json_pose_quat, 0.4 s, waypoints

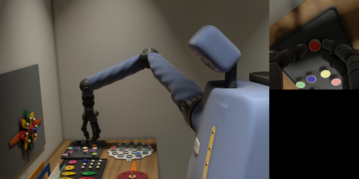R 537 -958 54, 0 -1 -100, -69 72 -1, 32, tips 0 -28 177, 15 26 178, -15 27 178. Base. Camera 523 941 707, -15 -97 -18, -99 15 -4
{"arm": {"position": [0.537, -0.958, 0.054], "rotation": [0.002, 0.371, -0.929, 0.006], "gripper": 0.032, "thumb": [0.000, -0.028, 0.177], "index": [0.015, 0.026, 0.178], "middle": [-0.015, 0.027, 0.178]}, "base": [0.000, 0.000, 0.000]}

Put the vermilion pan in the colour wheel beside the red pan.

{"arm": {"position": [0.538, -0.958, 0.032], "thumb": [0.000, -0.027, 0.177]}}
